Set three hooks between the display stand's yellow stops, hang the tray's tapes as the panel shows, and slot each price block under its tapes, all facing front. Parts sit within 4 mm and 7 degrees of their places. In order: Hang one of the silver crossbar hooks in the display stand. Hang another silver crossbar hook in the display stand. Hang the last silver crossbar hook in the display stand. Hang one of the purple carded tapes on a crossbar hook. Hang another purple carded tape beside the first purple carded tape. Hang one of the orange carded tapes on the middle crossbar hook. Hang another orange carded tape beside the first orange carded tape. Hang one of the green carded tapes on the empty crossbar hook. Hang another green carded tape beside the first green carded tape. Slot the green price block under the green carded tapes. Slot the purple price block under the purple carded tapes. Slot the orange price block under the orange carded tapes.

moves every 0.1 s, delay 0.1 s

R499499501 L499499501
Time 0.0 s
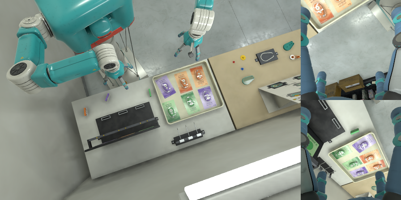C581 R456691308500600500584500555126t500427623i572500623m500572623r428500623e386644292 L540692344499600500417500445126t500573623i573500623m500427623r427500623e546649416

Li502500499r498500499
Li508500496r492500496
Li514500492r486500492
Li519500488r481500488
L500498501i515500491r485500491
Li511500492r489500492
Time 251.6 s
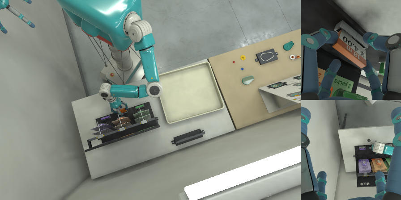C581 R367644353500600500585500447126t500427623i572500623m500572623r428500623e337626408 L445788277531583454477554581050t500532623i532500624m500468623r468500623e501738304

L502500495512501508500r514500496
L502500495513502510500
L503501495512502511500i486500496
L504502496511501511500
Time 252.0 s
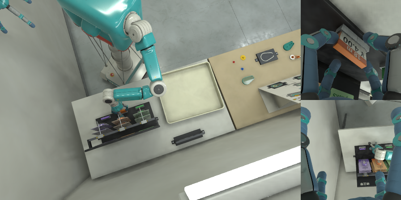C581 R367644353500600500585500447126t500427623i572500623m500572623r428500623e337626408 L445789275519594470473534590050t500532623i531500623m500468623r467500623e505737305

L504503497509500509500
L504502497507500506500r516500496
L503501499505500503500
Lr516500495e502496498
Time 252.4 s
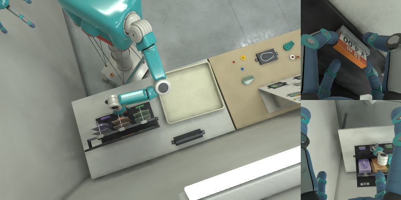C581 R367644353500600500585500447126t500427623i572500623m500572623r428500623e337627408 L447791274507598482469519593050t500532623i532500623m500468623r467500623e511736307

hold
Lr517500495
Li486500495
Lt500504500i490500496m500496500r512500496
Lt500511500i498500497m500490499r504500497
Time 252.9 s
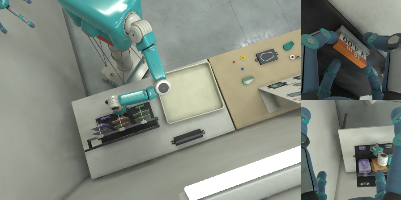C581 R367644353500600500584500447126t500427623i572500623m500572623r428500623e337627408 L447791274507598483469518593050t500532623i532500623m500468623r468500623e511735306

Li500500498m500490500r502500497
Li501500498r500500498
Li502500499r498500499
Li503500500r497500500
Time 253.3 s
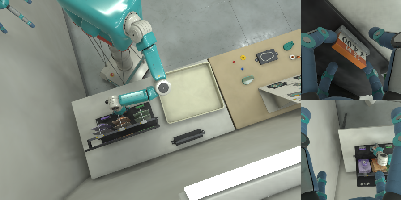C581 R367644353500600500585500447126t500427623i572500623m500572623r428500623e337627408 L447791274507598483469518593069t500542623i535500622m500459623r467500621e512735306

Li504500501r495500501
Li506500502r493500502
Lr493500502
L500498501i504500501
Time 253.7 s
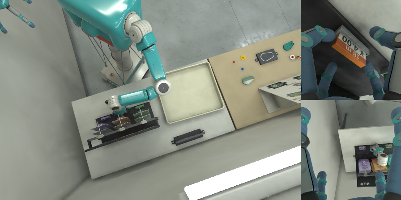C581 R367644353500600500585500447126t500427623i572500623m500572623r428500623e337627408 L447791274507598483469518593071t500542623i539500622m500458623r463500622e512735306

L500496503
L499492506
L497488509
L495482515
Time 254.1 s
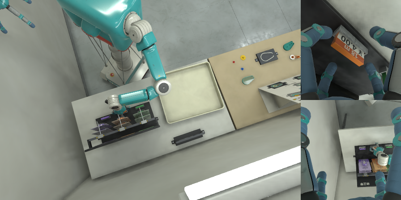C581 R367644353500600500585500447126t500427623i572500623m500572623r428500623e337627408 L447789275507598483469518593071t500542623i542500623m500458623r458500623e512734306

L494477520
L492472527
L490470533501500500500e494491493
L488470536e492480487
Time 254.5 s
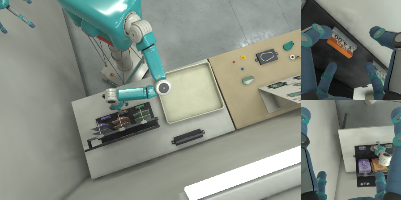C581 R367644353500600500585500447126t500427623i572500623m500572623r428500623e337627408 L444780284507598483469518593071t500542623i542500623m500458623r458500623e511733305

L489472536e490473484
L491477530500500500500e489476486
L493482523e489483490
L497490513e493491495
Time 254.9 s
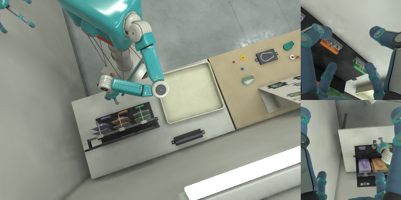C581 R367644353500600500584500447126t500427623i572500623m500572623r428500623e337627408 L439768298507598483470518593071t500542623i542500623m500458623r458500623e507723299

L499496504
hold
hold
hold
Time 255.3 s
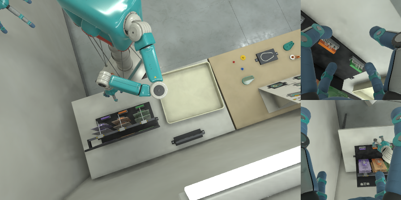C581 R367644353500600500585500447126t500427623i572500623m500572623r428500623e337627408 L438766301507598483470518593071t500542623i542500623m500458623r458500623e505721298

hold
hold
hold
hold
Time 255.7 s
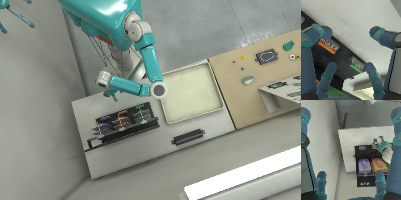C581 R367644353500600500585500447126t500427623i572500623m500572623r428500623e337627408 L438766301507598483470518594071t500542623i542500623m500458623r458500623e505721298

hold
hold
hold
hold
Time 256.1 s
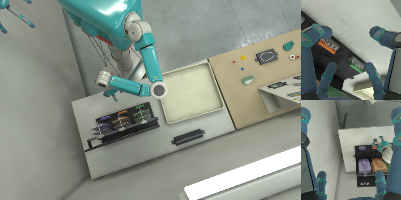C581 R367644353500600500585500447126t500427623i572500623m500572623r428500623e337627408 L438766301507598483470518594071t500542623i542500623m500458623r458500623e505721298

done
